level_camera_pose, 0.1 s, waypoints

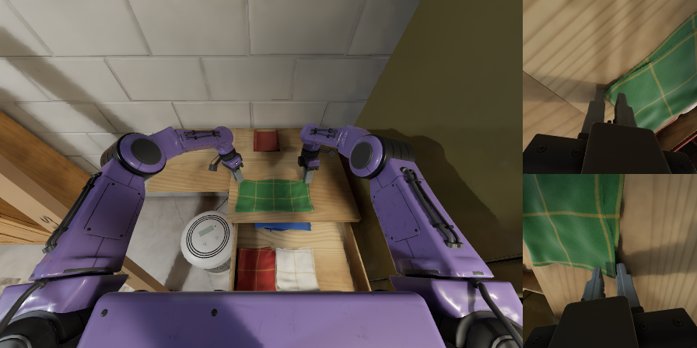R 208 657 444, 5 94 -34, -13 34 93, 20. L -103 657 446, 24 94 -25, 65 -35 -67, 17. Base. Head 0 54. Camera 1530, 0 81 58, 100 0 0
R552664361505594466487534593020 L474664361524594475565465433017 B500500500 E500500

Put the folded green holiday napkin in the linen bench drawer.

R552663363504594466487534593022 L473664363525594476566466433017 E500499
